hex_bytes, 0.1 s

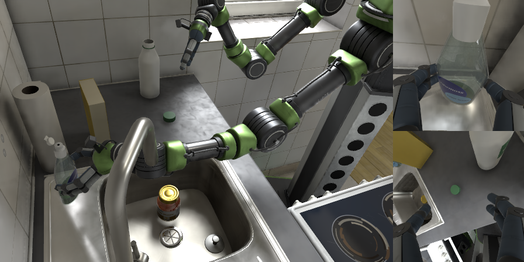R 0 498 930, -33 89 -31, 8 35 93, 106, tips 0 -62 145, 12 61 147, -12 61 146. L -287 596 477, -89 37 -28, -30 0 95, 65, tips 0 41 144, 12 -41 147, -12 -42 147. Camera 1675, 5 66 75, 100 -8 0

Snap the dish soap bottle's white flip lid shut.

86C7B67EC7EB7E58152728008008008008008008008008007F382C7187F382587E990800800800800800800800800800
